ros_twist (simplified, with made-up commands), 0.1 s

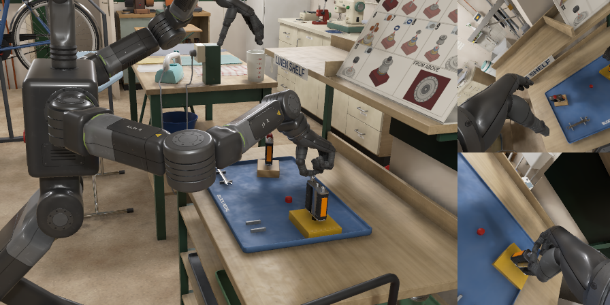R 595 -285 133, 3 -13 -99, 97 25 0, 0, tips 18 39 105, 19 53 106, 6 43 73, -10 40 65, -21 39 59. L 498 47 425, 0 0 -100, -100 0 0, 96, tips 15 12 123, 21 -106 124, 4 -106 125, -13 -107 122, -28 -104 102. Base. Camera 82 -1329 638, 25 90 -36, 96 -27 1

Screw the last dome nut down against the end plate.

right_twist: {linear: {x: 0.007, y: 0.004, z: 0.006}, angular: {x: -0.14, y: -0.04, z: 1.69}}
right_gripper: {position: 0.000}
right_thumb: {thumb_x: 0.000, thumb_y: 0.000, thumb_z: 0.000}
right_index: {index_x: 0.000, index_y: 0.000, index_z: 0.000}
right_middle: {middle_x: 0.000, middle_y: 0.000, middle_z: 0.000}
right_ring: {ring_x: 0.000, ring_y: 0.000, ring_z: 0.000}
right_little: {little_x: 0.000, little_y: 0.000, little_z: 0.000}
left_twist: {linear: {x: 0.000, y: 0.000, z: 0.000}, angular: {x: 0.00, y: 0.00, z: 0.00}}
left_gripper: {position: 0.096}
left_thumb: {thumb_x: 0.000, thumb_y: 0.000, thumb_z: 0.000}
left_index: {index_x: 0.000, index_y: 0.000, index_z: 0.000}
left_middle: {middle_x: 0.000, middle_y: 0.000, middle_z: 0.000}
left_ring: {ring_x: 0.000, ring_y: 0.000, ring_z: 0.000}
left_little: {little_x: 0.000, little_y: 0.000, little_z: 0.000}
cmd_vel: {linear: {x: 0.000, y: 0.000}, angular: {z: 0.00}}
